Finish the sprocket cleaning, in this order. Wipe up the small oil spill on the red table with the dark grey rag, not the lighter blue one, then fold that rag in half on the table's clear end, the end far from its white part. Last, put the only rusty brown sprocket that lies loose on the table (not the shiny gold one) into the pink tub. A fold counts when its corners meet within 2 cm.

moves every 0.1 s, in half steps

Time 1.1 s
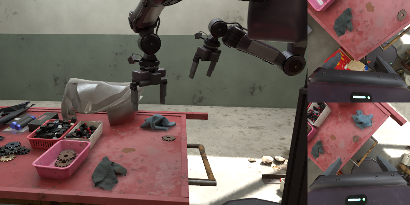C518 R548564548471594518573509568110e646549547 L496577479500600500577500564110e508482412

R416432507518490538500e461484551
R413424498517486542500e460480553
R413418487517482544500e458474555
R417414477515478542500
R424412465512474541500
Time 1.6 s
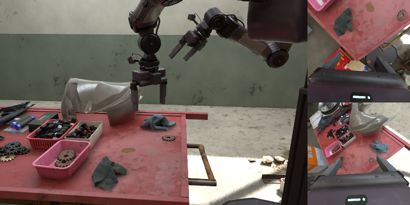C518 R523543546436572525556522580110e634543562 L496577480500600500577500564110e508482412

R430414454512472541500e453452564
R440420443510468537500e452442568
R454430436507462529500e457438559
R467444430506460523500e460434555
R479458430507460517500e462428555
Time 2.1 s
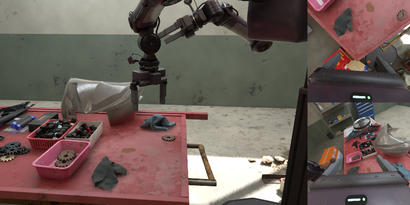C518 R507523530412547505520526595110e622527579 L496577480500600500577500564110e508482412

R492474434507460509500e463422550
R505490443506460499500e469416545
R515504455507462491500e472412541
R524518472508468485500e477408536
R531528489509474478500e480406527
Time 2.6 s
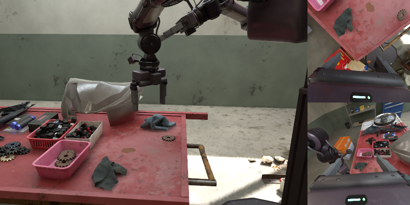C518 R508522516416549478486520597110e614503592 L496577479500600500577500564110e509483412

R533530507510480472500e483404523
R536530523509486468500e486404514
R538528539511492466500e492404511
R538524551511500468500e497408507
R536516561511506468500e500408500
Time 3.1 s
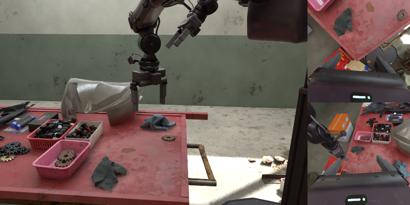C518 R517530524437573475481516597110e612477596 L496577480500600500577500564110e509483412

R535508565511510468500e499418494
R535500567511514470500e502420490
R533494570510518474500e506422487
R533488568510520476500e508434487
R532482564509520478500e508442485
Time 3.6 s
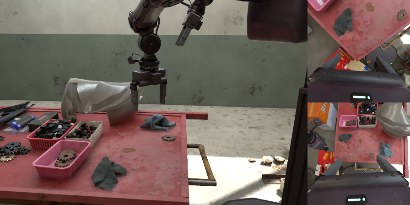C518 R526530543457590491499510600110e614455594 L496577479500600500577500564110e509483412

R529478558507522483500e507446483
R526478553508522485500e507450483
R525478545506518487500e505458483
R522478537504516489500e506466485
R519480531505516491500e506474489
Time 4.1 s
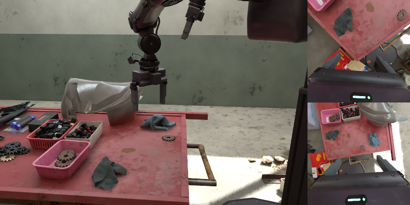C518 R533524557470595503519503598110e618442590 L496577479500600500577500564110e509483412

R516484524503512493500e502480490
R513488516501508496500e503486491
R510492511502504498500
R507496505502502500500
hold
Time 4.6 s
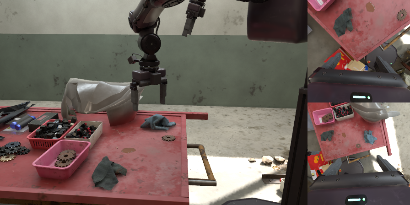C518 R535522562473596507526500597110e619438589 L496577479500600500577500564110e509483412

hold
hold
hold
R504498497
hold
